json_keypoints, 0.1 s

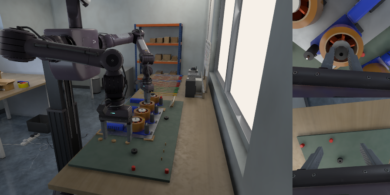R 441 -423 179, 0 0 -100, -100 0 0, 84. L 404 217 95, 0 0 -100, -67 75 0, 29. Base. Camera 698 -1017 551, -22 92 -32, 97 23 -1
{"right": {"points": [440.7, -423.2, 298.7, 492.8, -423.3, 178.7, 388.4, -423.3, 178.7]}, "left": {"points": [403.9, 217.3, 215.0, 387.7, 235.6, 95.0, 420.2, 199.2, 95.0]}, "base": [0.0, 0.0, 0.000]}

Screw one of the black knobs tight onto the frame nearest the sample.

{"right": {"points": [440.7, -423.3, 298.7, 492.8, -423.4, 178.7, 388.4, -423.4, 178.7]}, "left": {"points": [403.9, 217.1, 214.6, 382.5, 241.1, 94.6, 425.1, 193.5, 94.5]}, "base": [-0.1, 0.1, 0.000]}
